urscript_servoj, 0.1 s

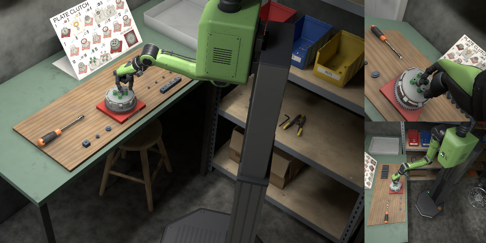R joints -5 9 107 -66 16, 459 -223 972, 0 0 -100, 98 -21 0, 3, tips 1 34 125, 28 60 126, 7 44 77, -10 41 68. Torso joints 930. Base. Camera -80 1304 2317, 14 -71 -69, -97 -22 4
servoj([-0.0861, 0.1635, 1.8717, -1.1586, 0.2754])
rq_move(247)
set_thumb([0.001, 0.034, 0.125])
set_index([0.028, 0.060, 0.126])
set_middle([0.007, 0.044, 0.077])
set_ring([-0.010, 0.041, 0.068])
set_torso([0.930])
set_base([0.000, 0.000, 0.0000])

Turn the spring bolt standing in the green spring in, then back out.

rq_move(222)
set_thumb([0.014, 0.027, 0.125])
set_index([0.015, 0.066, 0.126])
set_middle([0.006, 0.044, 0.076])
set_ring([-0.010, 0.041, 0.067])
set_base([0.000, 0.000, -0.0002])
